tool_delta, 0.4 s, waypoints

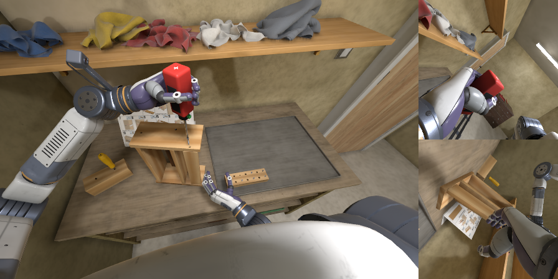R 34 559 252, -8 4 100, -100 0 -8, 61, tips 15 9 124, 21 85 126, 4 85 126, -12 85 122, -28 87 109. L -35 187 268, 86 -5 -50, -50 12 -86, 9, tips 21 -31 122, 20 -59 123, 7 -50 122, -15 -50 115, -29 -62 110. Base. Head -14 52. Camera 737, 0 79 61, 100 0 0

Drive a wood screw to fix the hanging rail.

R514574496501499500500t500500500i500500500m500500500r500500500l500500500 L501500499500500500491t500452472i499525489m498510495r504510494l505503499 B500501500 E501500
